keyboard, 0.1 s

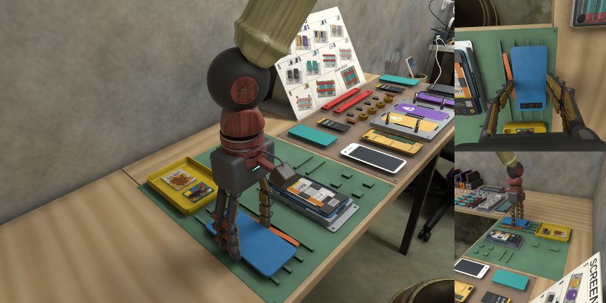R 1 409 390, -1 100 0, -74 0 -67, 75. Camera 437, -5 52 85, 100 9 0

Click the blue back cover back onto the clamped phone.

> r4 x10
